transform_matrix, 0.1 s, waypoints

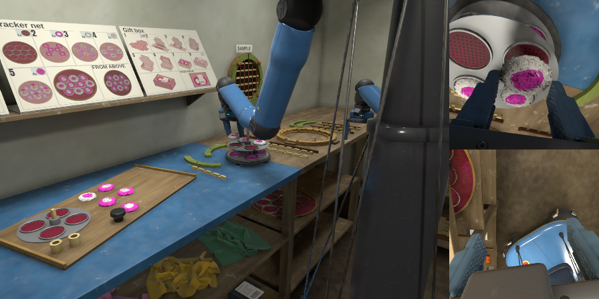R 572 -187 857, 0 0 -100, -42 -91 0, 94. L 558 367 892, 29 -17 -94, 53 85 0, 55. Base. Camera -788 405 1233, 95 1 -30, 0 -100 -1
right matrix: 0.906 -0.422 0.003 0.572 -0.422 -0.906 0.002 -0.187 0.002 -0.003 -1.000 0.857; gripper: 0.094
left matrix: -0.799 0.526 0.291 0.558 0.496 0.851 -0.175 0.367 -0.339 0.004 -0.941 0.892; gripper: 0.055
base: 0.000 0.000 0.000

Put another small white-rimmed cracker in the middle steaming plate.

right matrix: 0.908 -0.419 -0.005 0.572 -0.419 -0.908 -0.004 -0.187 -0.002 0.006 -1.000 0.857
left matrix: -0.800 0.524 0.292 0.564 0.494 0.851 -0.175 0.365 -0.340 0.005 -0.940 0.882; gripper: 0.052
